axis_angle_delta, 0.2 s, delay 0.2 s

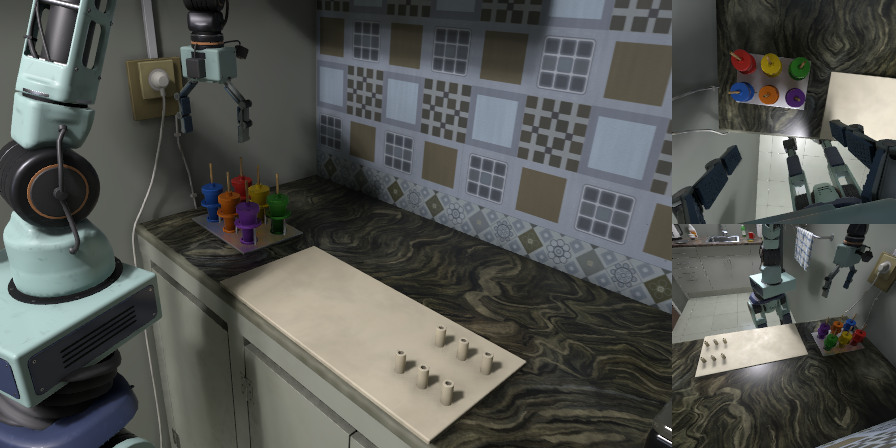R 475 87 260, 0 0 -100, 1 -100 0, 138. Base. Camera -378 -642 560, 81 41 -42, 46 -89 2

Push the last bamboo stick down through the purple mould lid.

done
